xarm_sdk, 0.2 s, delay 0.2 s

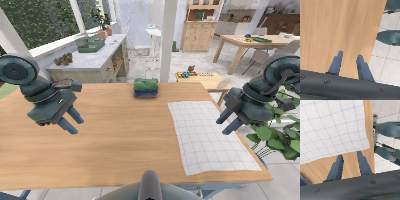R 350 -251 999, 0 21 -98, -100 -1 -1, 33. L 351 250 999, 1 -21 -98, -100 -1 0, 33. Base. Head 0 39. Camera 113 -1 1304, 78 0 -63, 0 -100 0
right.set_servo_cartesian([349.9, -251.3, 998.6, -179.6, 12.2, -89.5])
right.set_gripper_position(253)
left.set_servo_cartesian([351.2, 250.0, 999.4, -179.7, -11.9, -89.6])
left.set_gripper_position(258)
base.move(0.0, 0.0, 0.0)
head.move(0.0, 39.1)

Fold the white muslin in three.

right.set_servo_cartesian([351.1, -250.0, 998.3, -179.8, 12.0, -89.3])
left.set_servo_cartesian([352.5, 251.1, 998.6, -179.8, -12.0, -89.6])
base.move(0.3, -10.6, 0.0)
head.move(0.1, 39.2)
